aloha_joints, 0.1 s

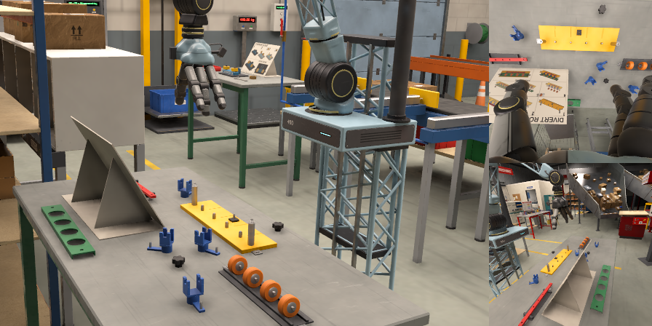R joints -1 16 15 108 -5 57 -72, 626 136 364, 0 0 -100, 0 100 0, 152, tips 0 -91 176, 30 125 157, 0 88 178, -30 125 157. Torso joints 608. Base. Camera 1298 1668 645, -47 -85 -26, -88 47 3
[-0.014, 0.276, 0.262, 1.884, -0.085, 0.993, -1.258, 1.00, 0.000, -0.091, 0.176, 0.030, 0.125, 0.157, 0.000, 0.088, 0.178, -0.030, 0.125, 0.157, 0.608, 0.000, 0.000, 0.000]

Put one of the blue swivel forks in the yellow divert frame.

[-0.033, 0.311, 0.258, 1.876, -0.096, 0.967, -1.210, 0.91, 0.000, -0.080, 0.176, 0.030, 0.125, 0.157, 0.000, 0.078, 0.178, -0.030, 0.125, 0.157, 0.607, 0.000, 0.000, 0.000]
